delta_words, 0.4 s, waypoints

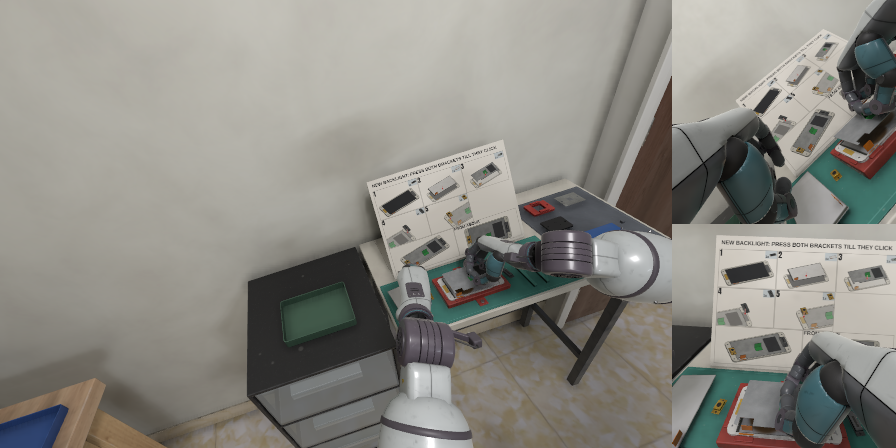R 217 685 554, -50 87 4, -2 -6 100, 0, tips 24 49 133, 28 64 135, 9 54 80. L 50 650 497, -10 85 52, -7 51 -86, 8, tips 24 -38 133, 26 -78 136, 9 -54 93. Camera 729, -13 61 78, 98 21 0

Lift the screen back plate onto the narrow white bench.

R right 39 up 1 away 10 tipaway 0 open 1t501507497i501493496m500502498 L right 0 open 1t500500500i500501500m500500500
